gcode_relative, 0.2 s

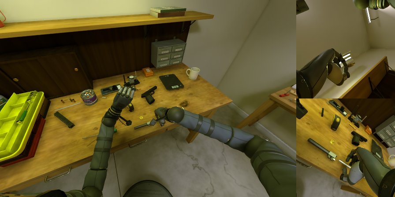R 493 -45 37, 0 0 -100, 90 43 0, 12, tips 17 28 106, 18 66 108, 6 43 74, -10 40 66, -21 39 60. L 549 107 270, 91 -26 34, 42 53 -73, 0, tips 18 -37 107, 19 -51 108, 7 -45 63, -10 -43 56, -22 -41 51. Head 3 46. Camera 131 4 615, 69 4 -72, 5 -100 0

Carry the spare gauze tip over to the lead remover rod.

T1 G91 G1 X0.0 Y0.0 Z0.0 A0.0 B0.0 C0.0 S12.0
T2 G91 G1 X-1.7 Y-0.8 Z-3.4 A5.6 B1.0 C-2.3 S0.0
